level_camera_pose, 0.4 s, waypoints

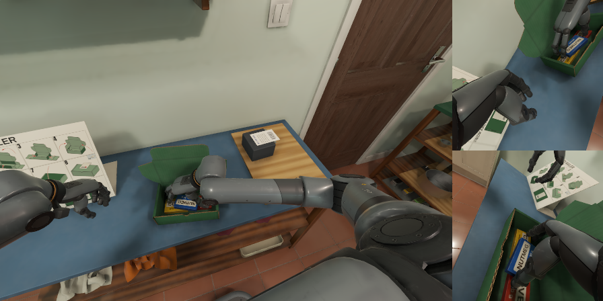R -148 620 329, -3 100 2, -98 -3 17, 96, tips 17 -9 123, 29 104 124, 6 104 125, -13 40 66. L -389 532 259, -5 99 -14, -24 -15 -96, 26, tips 17 -25 124, 25 -68 125, 6 -68 125, -15 -69 121. Base. Camera 1447, 0 73 68, 100 0 0
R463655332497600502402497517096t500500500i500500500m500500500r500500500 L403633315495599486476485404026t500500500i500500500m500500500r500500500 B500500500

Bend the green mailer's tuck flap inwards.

R472638331499600501404499528057t500523501i498481501m500480500r500500499 L403633315495599486476485404027
